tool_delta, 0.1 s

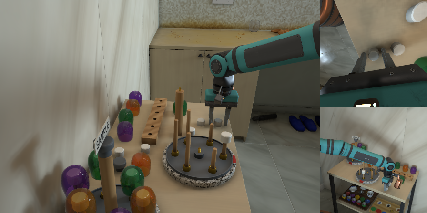R 218 519 847, 0 100 0, -99 0 11, 44. Camera 1316, 0 47 88, 100 0 0

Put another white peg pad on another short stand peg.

R500501501500500500475
